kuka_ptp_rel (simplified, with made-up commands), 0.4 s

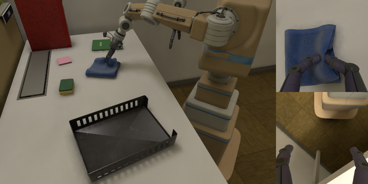R joints 99 20 -96 115 -84 3 95, 335 -155 73, 0 0 -100, 0 100 0, 126, tips 0 -74 146, 0 74 147. L joints 96 -9 -131 36 -65 6 -114, 604 208 48, 36 29 -89, 28 -94 -19, 2, tips 0 10 144, 0 -8 144. Torso joints 401. Camera -76 1031 672, 39 -67 -64, -86 -50 0

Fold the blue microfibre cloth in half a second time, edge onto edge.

L: PTP_REL {A1 -1.37, A2 -1.13, A3 -1.84, A4 -3.79, A5 0.94, A6 1.95, A7 -1.35}
L: GRIP(0.0)
